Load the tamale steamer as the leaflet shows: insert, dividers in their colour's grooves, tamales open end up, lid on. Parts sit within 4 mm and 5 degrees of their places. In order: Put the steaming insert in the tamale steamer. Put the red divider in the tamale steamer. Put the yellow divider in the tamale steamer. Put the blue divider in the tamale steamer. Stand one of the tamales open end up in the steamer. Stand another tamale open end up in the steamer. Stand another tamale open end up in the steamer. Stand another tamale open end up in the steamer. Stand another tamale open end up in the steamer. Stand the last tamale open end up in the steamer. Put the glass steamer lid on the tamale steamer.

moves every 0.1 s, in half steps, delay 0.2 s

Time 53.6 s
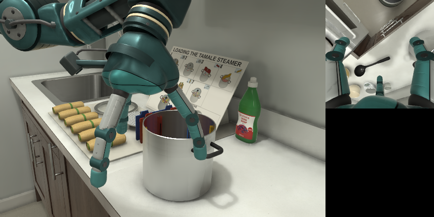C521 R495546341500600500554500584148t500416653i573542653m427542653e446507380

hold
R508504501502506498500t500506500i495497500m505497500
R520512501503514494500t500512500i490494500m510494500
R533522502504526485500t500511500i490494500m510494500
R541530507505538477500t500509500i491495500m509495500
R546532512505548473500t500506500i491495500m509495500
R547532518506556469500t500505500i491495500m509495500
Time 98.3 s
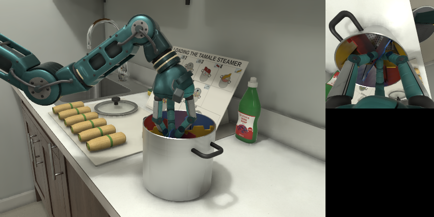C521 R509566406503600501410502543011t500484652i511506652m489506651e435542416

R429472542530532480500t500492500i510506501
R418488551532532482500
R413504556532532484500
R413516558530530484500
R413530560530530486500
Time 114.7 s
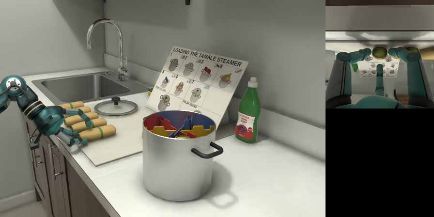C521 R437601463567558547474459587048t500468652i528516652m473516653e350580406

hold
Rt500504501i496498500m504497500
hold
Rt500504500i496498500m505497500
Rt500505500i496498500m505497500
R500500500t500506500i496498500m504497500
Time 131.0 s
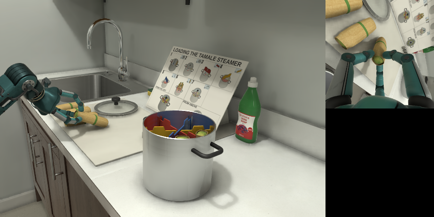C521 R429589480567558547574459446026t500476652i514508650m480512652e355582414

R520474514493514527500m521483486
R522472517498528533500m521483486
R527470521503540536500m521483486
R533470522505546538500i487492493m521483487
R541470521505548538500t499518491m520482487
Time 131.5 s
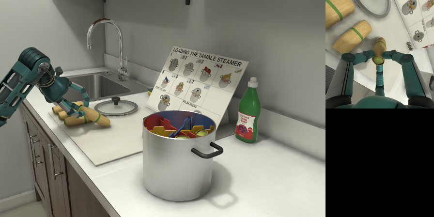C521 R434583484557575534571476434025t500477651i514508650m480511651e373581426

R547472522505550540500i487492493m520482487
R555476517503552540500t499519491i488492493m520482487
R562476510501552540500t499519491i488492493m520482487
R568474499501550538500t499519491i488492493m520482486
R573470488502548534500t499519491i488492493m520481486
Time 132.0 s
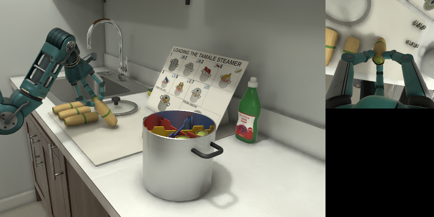C521 R447577488537592514537499407025t500477651i514508650m480511651e395572440

R575462474504544528500t499519491i488492493m520481486
R580454461505542522500i489492493m520481486
R580448449506540515500t499519491i489493494m520481486
R577442441505538509500t499519491i489493494m520481486
R574438436505536507500t499519490i489493494m520481486
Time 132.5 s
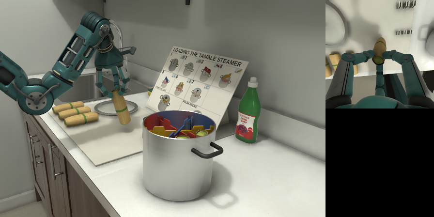C521 R468567480516599506496507400025t500477651i514508650m480511651e416559441

R572436432505532505500t499520490i490493494m520480486
R571436428507532505500t499520490i490493494m520480485
R569434426507532505500t499519490i490493494m521480485
R565434425505530505500t499519491i490493495m521480486
R562434423505530505500t499519491i490493495m520480486
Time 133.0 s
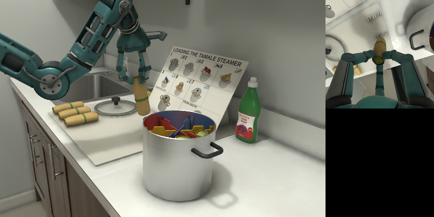C521 R487550461511599508465511407025t500477651i514508650m480511651e432544432

R562438419505532507500t499519491i490493495m520480486
R560442417503534508500t499519490i490493494m520479485
R557448416503536508500t499519490i491493494m520479485
R556458416503538510500t499519490i491493495m520479485
R549478425504538512500t499519491i491494495m520479485
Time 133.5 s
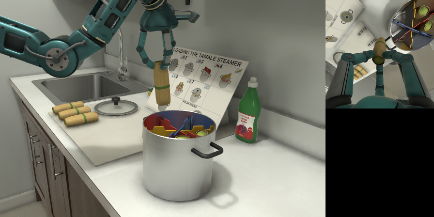C521 R504534440505599509437510423025t500477651i514508650m480511651e443525420

R536500439501536510500t499519491i491494495m520479485
R522520465501524506500t499519491i492494496m520479485
R508528487500512502500t499519491i492494496m520479485
R502522500t499519491i492494496m520479485
R500508502498500500500t499519491i492494496m520478485
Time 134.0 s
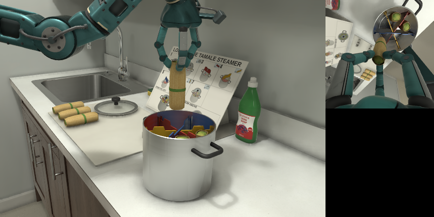C521 R512535426499599511419506442025t500477651i514508650m480511651e445518413

Rt499519490i492494496m520478485
Rt499519490i492494496m520478485
Rt499519490i493494496m520478484
R498498500t499519491i493494497m520478485
R498502500t499519491i493494497m520478485
R496518499t499519490i493495496m519478485
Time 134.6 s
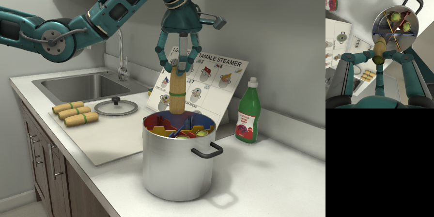C521 R512536426499599510419505442025t500477651i515508650m480511651e445518414

R496538499502500500500t499519490i493494496m520478485
R497560496t499519490i493494496m520478485
R497578496504500499500t499519491i493495497m520478485
R500588498t499519491i494495497m519478486
R500588498504500499500t499519490i494495496m519478485
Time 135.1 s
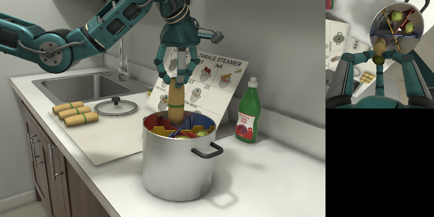C521 R511548426499599512419506442025t500477651i515508650m480511651e442527413

R500574500t499519491i493494497m520478485
R498558500t499519491i493494497m520478485
R498544500500500500500t499519491i494495497m520478485
R498534498t499519490i493494496m520478485
R500518500t499519490i493494496m520478485
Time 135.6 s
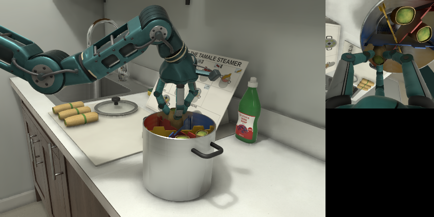C521 R511567426499599514419507442025t500477651i515508651m480511651e437537413

R500504500t499519490i494494496m520478485
Rt499519490i494494496m520478485
Rt499519490i494494496m519478485
Rt499514494i495496498m517487490
R500500500t500505498i498499499m505494497
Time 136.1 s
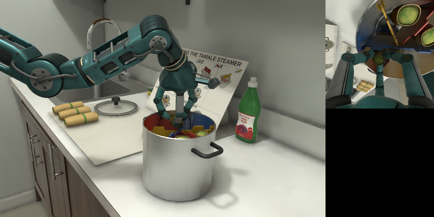C521 R511570426499599514419507442025t500477651i515508650m480511651e437538413

Rt500499500i501500500m499500500
R500496500t500499500i501501500
R498492500t500499500i502501500m499501500
R498482500t500498500i502501500m499501500
R500474498t500493500i510506501m494503500
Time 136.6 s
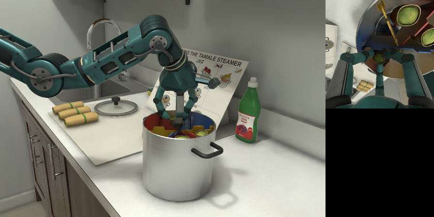C521 R511569426499599514419507442029t500476651i516509651m479512652e437538413

R500454500t500494501i510506502m494503501
R496442503498498498500t500495501
R480444517492482487500i505503501
R460460532487464476500
R442480548486454472500
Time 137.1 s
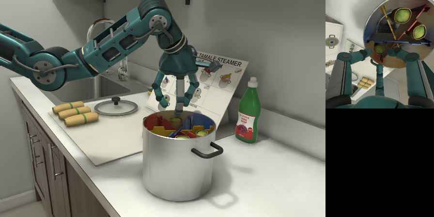C521 R510557427503599511422509438046t500468652i526515652m473516652e438535413

R429498558486454472500
R424512563484456474500
R422520565485458476500
R420524565487460478500
R418528565489460477500
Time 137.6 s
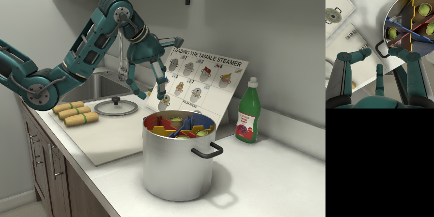C521 R493556441526596503457514411047t500468652i528516653m473516653e427553422

R418530565489460477500
R418530565489460477500
R418530565489462479500
R418532563489462479500
R418532563489462479500
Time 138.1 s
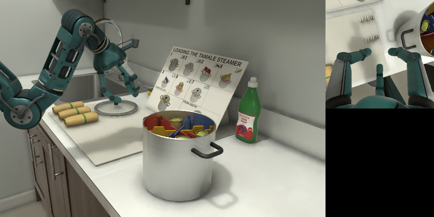C521 R471563459546589506495509401047t500468652i528516653m473516653e408568429

R417532561489462479500
R417532559489460477500
R417532559489460477500
R417530557491460479500
R419532555491460479500
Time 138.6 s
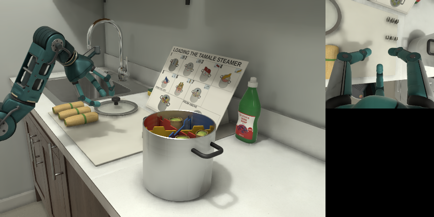C521 R449572476560578516531496405047t500468652i528516653m473516653e385578431

R418532551491458477500
R418532549489458477500
R419534543489456475500
R422534535488456473500
R432534521490458473500
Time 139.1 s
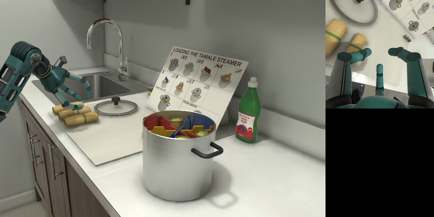C521 R428580490567567534562476425047t500468652i528516653m473516653e366582423

R445534511491464475500
R466536502494476485500
R488534500497488494500
R498522500
hold
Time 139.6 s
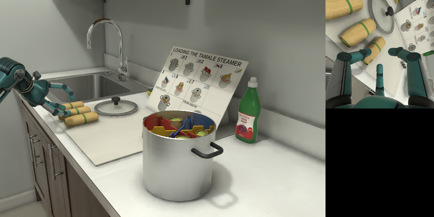C521 R415589494567557547573459446047t500468652i528516653m473516653e356581411

R500502500
hold
R500502500
R502514500
R502528498
R502536498500498500500
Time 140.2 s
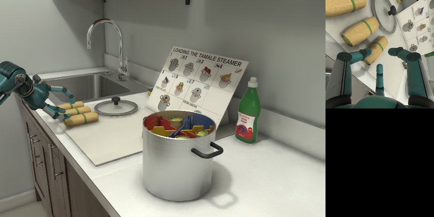C521 R415590494567557547573459446047t500468652i528516653m473516653e355581410

R500540498
R500536498
R500528500
R500516500
hold
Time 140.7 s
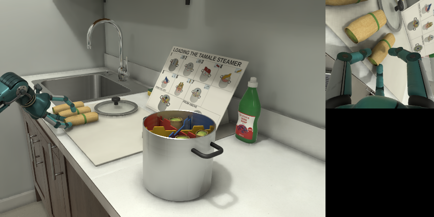C521 R416600493566558548574459446047t500468652i528516653m473516653e353581406

hold
Rt500504500i496497500m505497500
hold
Rt500504500i496497500
Rt500504500i495497500m505497500
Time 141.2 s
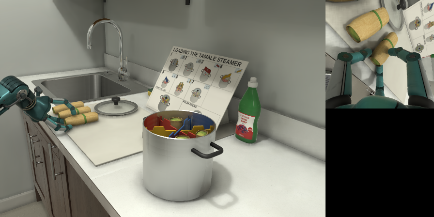C521 R416601493566558548574459446041t500472652i525515653m476514653e352581406

Rt500499500m501500500
Rt500499500i495497500
Ri495497500
Rt500504499i496498498m506497498
Rt500509497i491495495m512493495
R500502500t500513495i486492492m517490492
R502494502t500509497i490494495m512493495
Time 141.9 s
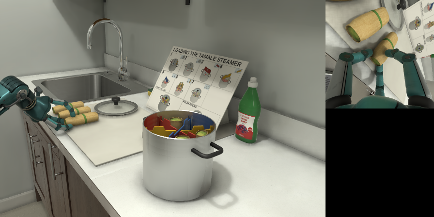C521 R416601493566557548574459446034t500473652i520511652m478513653e353581406

R504480501i491495496
R507464505
R509456509i494497498
R511456509i497498499
R511464507
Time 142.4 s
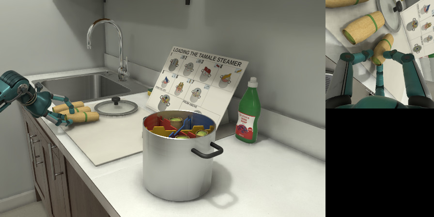C521 R417595494566558548574459446028t500474652i515508650m479512652e355581410

R507476505t500510497i497498499m513492494
Rt500511496i496497498m514491493
R500498500t500512495i494497497m515490492
R500500500500500498500m515490492
Rm514490492
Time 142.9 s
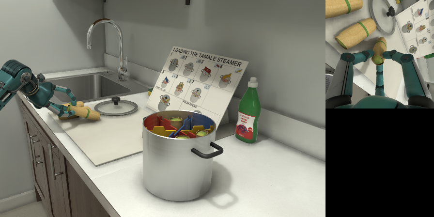C521 R419589495566558548574459446027t500475652i514508650m480512652e358582413

Ri495497498m514490493
R504494503497500504500t500517493i489493494m520486488
R511484509490500513500t500518491i487492492m522485486
R522474513487504524500m523485486
R533468518490510530500t500518491i487492493m522484486
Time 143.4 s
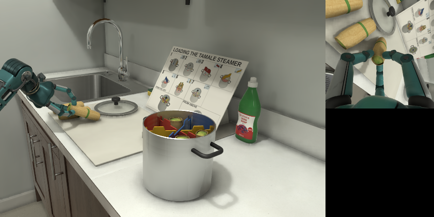C521 R419588496564562546576460448026t500476652i514508650m480511652e361582418

R551466520494520533500i488492493m522484486
R575466520499530536500m522484486
R596470522501532538500m522484486
R610474524501530536500m522484486
R619480529496522531500m522484486
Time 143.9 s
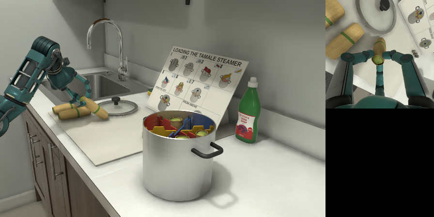C521 R435581501548582532573482434025t500476651i514508650m481511652e385576439

R621484532493510525500m522483486
R617488531490498519500m522483486
R609490528490488513500i488493494m522483486
R598492523489480506500m522483486
R587494517488472500500m522483486
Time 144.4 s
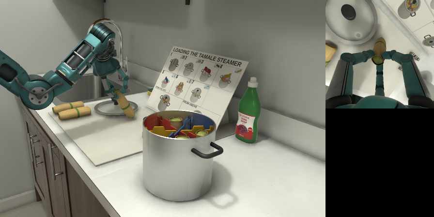C521 R466577509530593522572494430025t500476651i514508650m481511652e414556452

R578498508489464493500t499518491m522483485
R571500501488456487500m522482485
R561502492490450483500m521482485
R552502483489446479500i489493493m522482485
R543506474491444477500m522482485
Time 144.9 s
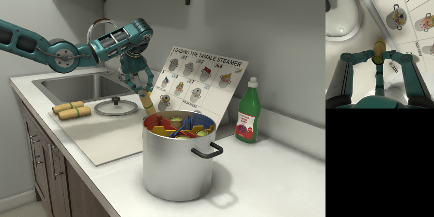C521 R487577510528594521590482460025t500476651i514508650m481511652e430530458

R538508467493440475500t499519491i489493494m521482485
R533508463493438475500t499519491i489493494m522482485
R531506462491436475500t499519491i490493494m522482485
R529504458491436477500t499519491i490493494m522482485
R526498456489436477500t499519491m522482485
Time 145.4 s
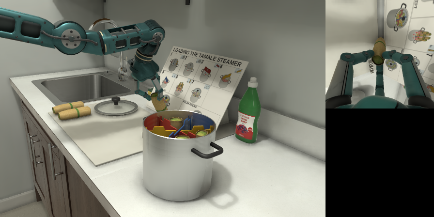C521 R498579501533589532591461515025t500476651i514508650m481511651e436521456

R524488454485434480500t499519491i490493495m522481485
R522480453479434481500t499519491m522481485
R522470453476436483500t499519491i490494495m522481485
R518464449474438487500t499519491m522481485
R517458445470440490500t499519491m522481485
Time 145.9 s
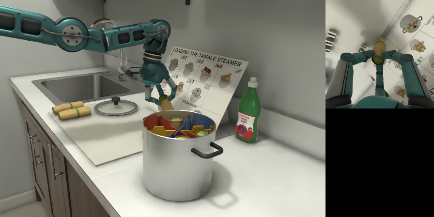C521 R504575489528589537557454568025t500476651i514508650m481511652e438518453

R514460440467442492500t499519491i490494495m522481485
R512460438465444495500t499519491i491494495m522481484
R510460436465444495500t499519491i491494495m522481484
R509456434467446494500i491494495m522481484
R505454431473448493500i491494495m522481484
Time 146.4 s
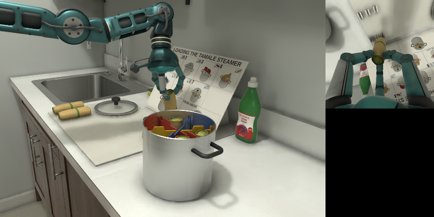C521 R508565472517596522508477597025t500476651i514508650m481511651e439515451

R503446429481448492500m522481484
R500438425485450494500t499520490m522480484
R502426427489450493500t499520491i492494496m522480484
R506418427493450495500t499519491i492494496m522480484
R510418426494450497500t499519491i492494496m522480484
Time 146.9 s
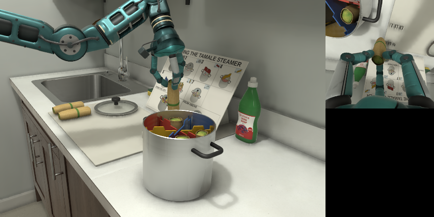C521 R509549452516598512461495592025t500476651i514508650m481511651e439525444

R518422425494452497500i492494496m522480484
R530432421494452497500t499520490i492494496m522480484
R541450416490450497500t499520490i492494496m522480484
R548474421488450500500t499520490i492494496m522480484
R548502437486454502500t499519490i492495496m522480483
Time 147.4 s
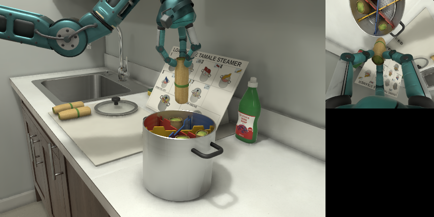C521 R516531431512599511424502565025t500476651i514508651m481511651e445516430

R539524459488464502500t499519490i493495496m522480483
R522536481494478499500t499519491i493495497m522480484
R506530497498490498500t499519491i493495496m521480484
R500516502t499519491i493495497m521480485
Rt499519491i493495497m521480484
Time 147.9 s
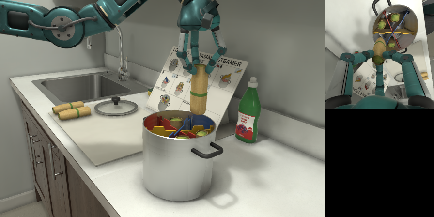C521 R524536421508599506409505541025t500476651i514508651m481511651e446513422

Rt499519491i493495497m521480484
Rt499520491i493495497m521480484
Rt499520491i493495497m521479484
R498498500t499520491i493495497m521479484
Rt499520490i493495496m521479483
Rt499520490i493495496m521479484
Rt499520490i493495496m521479484
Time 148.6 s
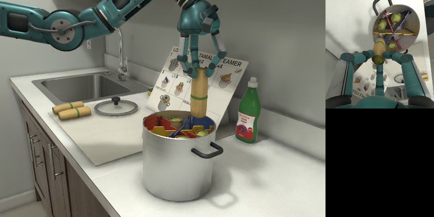C521 R524536421509599506409506541025t500476651i514508651m481511651e446513422

R498502500t499519490i493495496m521480484
R496516501498500500500t499519490i493495496m521479484
R494536501496500501500t499519491i493495497m521479485
R494560501t499519491i493495497m520479484
R496578499t499519491i493495497m520479484
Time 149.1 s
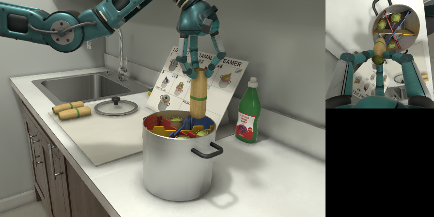C521 R523538421509599505409506541025t500476651i514508651m481511651e445517423

R496588499t499520491i493495497m521479484
R498588498500500498500t499520491i493495497m521479484
R500574500t499520491i493495497m521479484
R498556500t499520490i493495497m521479484
R498542500t499520490i493495497m521479484
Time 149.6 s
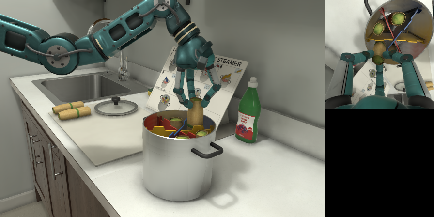C521 R523560421509600504409506541025t500476651i514508651m481511651e441531423

R500532500t499520490i493495497m521479484
R500518500t499520490i494495496m521479484
Rt499520490i494495496m521479484
Rt499520490i494495497m520479484
Rt499520490i494495497m520479484
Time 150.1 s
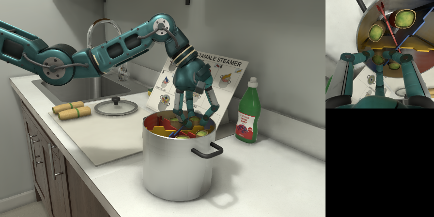C521 R523569421509599504409507541025t500476651i514508651m481511651e439534423

Rt499520490i494495497m520479484
Rt499520490i494495497m521479484
Rt499510496i497497499m512490494
R500500500t500500501i499500500m501500500
Rt500499500i501500500m499500500
R498494500t500499500i502501500m499501500
R498486500t500499499i502501500m499500499
